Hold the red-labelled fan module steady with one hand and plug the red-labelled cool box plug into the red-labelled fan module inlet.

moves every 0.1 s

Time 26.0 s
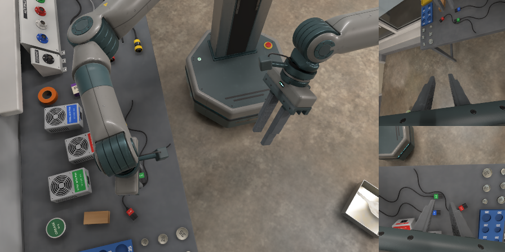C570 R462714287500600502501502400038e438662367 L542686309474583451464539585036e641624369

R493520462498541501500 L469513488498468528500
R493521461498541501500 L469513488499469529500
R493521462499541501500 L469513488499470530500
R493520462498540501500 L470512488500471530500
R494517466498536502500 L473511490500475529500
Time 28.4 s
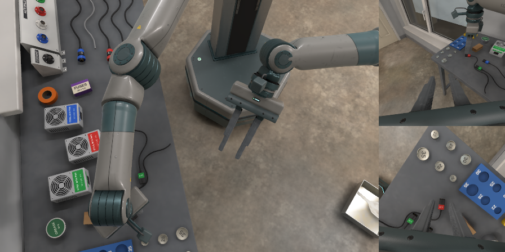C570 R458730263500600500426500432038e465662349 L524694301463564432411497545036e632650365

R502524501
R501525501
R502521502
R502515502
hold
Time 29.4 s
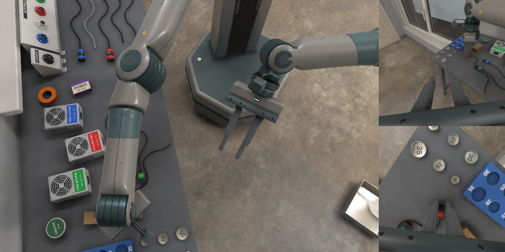C570 R458740263500600500427500432017e468667348 L524694301463564432411497545036e632650365

hold
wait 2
R501486503
R502474503
R506460505500503500500
R513453508501507500500
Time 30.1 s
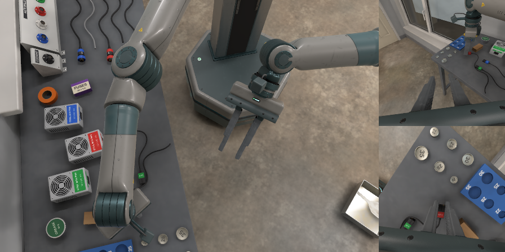C570 R458734263500600500426500432017e466664349 L524694301463564432411497545036e632650365

R527457513501515499500
R541464519503524499500
R555471525504532498500
R564473528505538498500
R568473530505540499500
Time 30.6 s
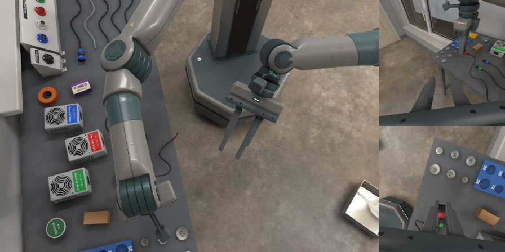C570 R477718271502600503406502466017e460663352 L524694301463564432411497545036e632650365

R570472530505541499500e507496494
R571471530506542500500e508484494
R570471529506542500500e510476492
R568472529506540500500e512473491
R562475527506536500500e514472490
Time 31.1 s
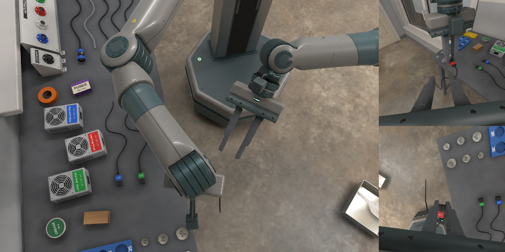C570 R505707282504600508403502522017e461658350 L524694301463564432411497545036e632650365

R550480522505529500500e513477492 Le498498500
R536485515504521500500e512483493
R521491509503513500500
hold
hold
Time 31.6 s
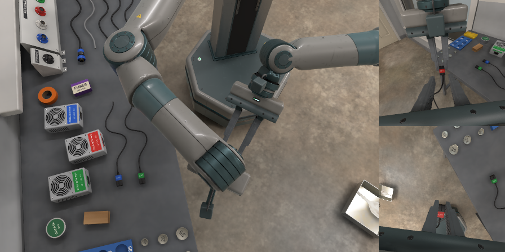C570 R516703287506599511411500545017e464651348 L524694301463564432411497545036e632650365

L500498501
hold
hold
hold
hold
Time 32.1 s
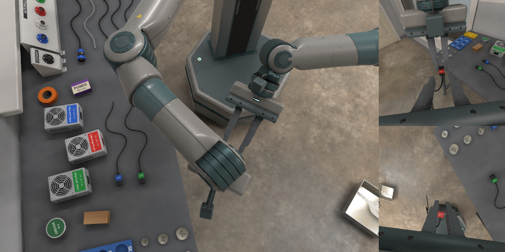C570 R516703287506599512411500545017e464651348 L524694301463564432411497545036e631650365

hold
R500499501
hold
hold
hold
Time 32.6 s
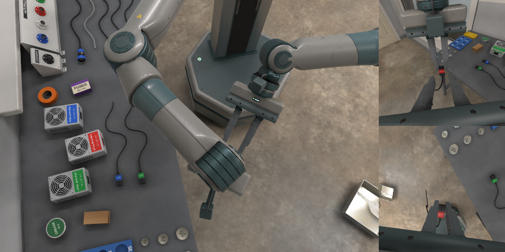C570 R516703287506599512411500545017e464651348 L524694301463564432411497545036e631650365

hold
hold
hold
hold
hold
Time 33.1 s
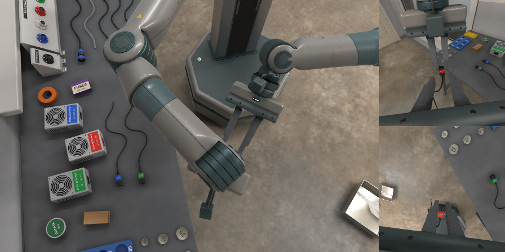C570 R516703287506599512411500545017e464651348 L524694301463564432411497545036e631650365

L500501499
L498504496
L495510491500499499500
L492514486499499499500
L490518482499499498500
